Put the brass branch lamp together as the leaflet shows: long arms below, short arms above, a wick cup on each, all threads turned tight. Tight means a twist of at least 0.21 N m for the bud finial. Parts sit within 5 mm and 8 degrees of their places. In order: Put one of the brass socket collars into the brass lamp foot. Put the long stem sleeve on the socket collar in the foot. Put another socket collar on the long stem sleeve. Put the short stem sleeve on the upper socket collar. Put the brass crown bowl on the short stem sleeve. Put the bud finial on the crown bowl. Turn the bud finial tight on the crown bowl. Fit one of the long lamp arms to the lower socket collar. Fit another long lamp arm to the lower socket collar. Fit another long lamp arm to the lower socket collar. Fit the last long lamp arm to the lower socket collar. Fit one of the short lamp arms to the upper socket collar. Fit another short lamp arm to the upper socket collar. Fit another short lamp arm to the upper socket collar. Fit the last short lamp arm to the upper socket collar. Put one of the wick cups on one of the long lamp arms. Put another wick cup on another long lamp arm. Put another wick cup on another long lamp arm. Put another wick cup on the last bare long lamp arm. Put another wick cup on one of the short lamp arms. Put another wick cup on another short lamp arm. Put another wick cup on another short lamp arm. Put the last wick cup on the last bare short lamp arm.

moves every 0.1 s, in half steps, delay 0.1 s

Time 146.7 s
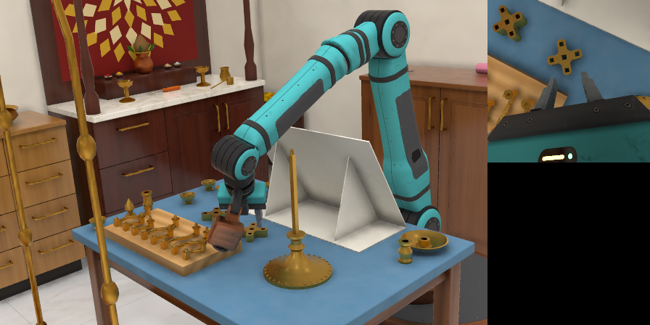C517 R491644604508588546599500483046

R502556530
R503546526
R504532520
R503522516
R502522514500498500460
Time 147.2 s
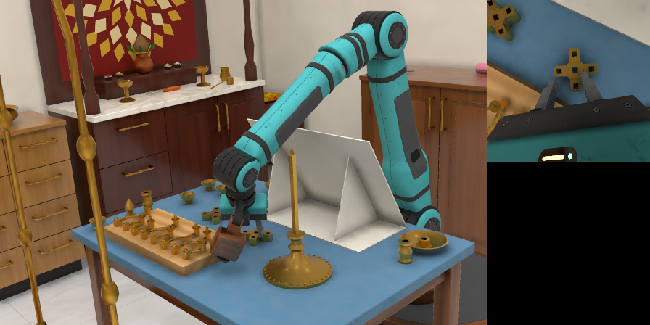C517 R492652608508588546599500484046

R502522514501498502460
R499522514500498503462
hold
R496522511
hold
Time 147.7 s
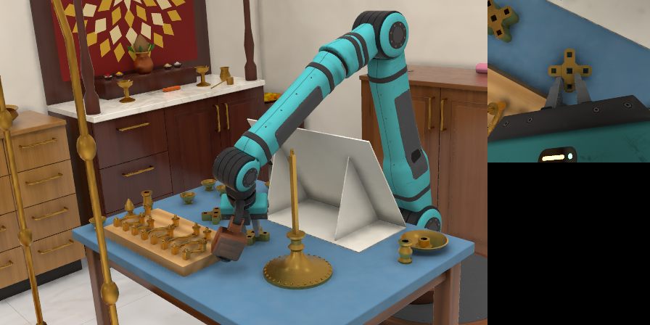C517 R492652608509588546599498483022

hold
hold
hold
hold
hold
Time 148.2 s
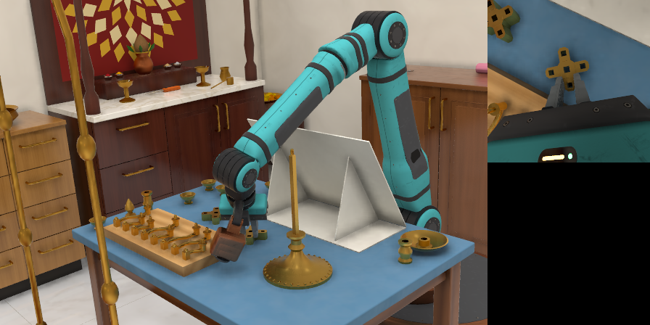C517 R492653609508588546599499483020

R501492507
R502466506500496500500
R507438496502490499500
R513408481503486497500
R518386466505480496500
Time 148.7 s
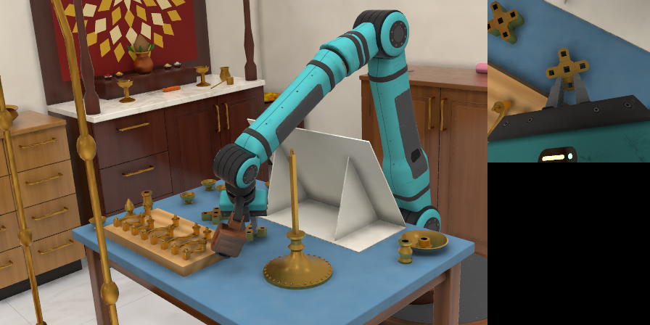C517 R492649609507588546599499486020

R521372456506474492500
R526362450506470492500
R527358448506468492500
R530358446506468492500
R531360447505468490500
